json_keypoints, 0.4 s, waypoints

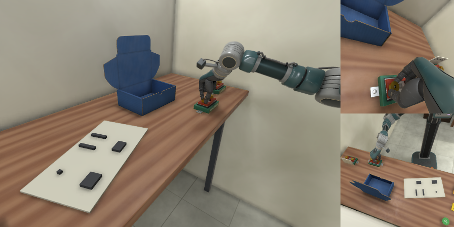R 442 -540 50, -1 0 -100, 64 -77 -1, 9, tips 19 30 124, 15 61 125, 7 45 62, -10 43 56, -22 42 51. Base. Camera 346 188 345, 28 -84 -46, -94 -34 5
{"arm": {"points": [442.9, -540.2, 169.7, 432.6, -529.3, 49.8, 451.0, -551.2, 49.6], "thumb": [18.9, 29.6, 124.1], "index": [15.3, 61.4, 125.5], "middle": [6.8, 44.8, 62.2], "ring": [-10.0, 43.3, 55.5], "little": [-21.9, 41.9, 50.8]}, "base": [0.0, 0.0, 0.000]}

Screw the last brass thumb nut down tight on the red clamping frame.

{"arm": {"points": [445.4, -537.4, 171.8, 439.1, -529.8, 51.8, 450.2, -546.4, 51.8], "thumb": [27.6, 71.5, 102.1], "index": [25.3, 21.3, 102.5], "middle": [6.8, 44.4, 63.0], "ring": [-10.4, 42.8, 55.6], "little": [-21.4, 41.6, 51.2]}}
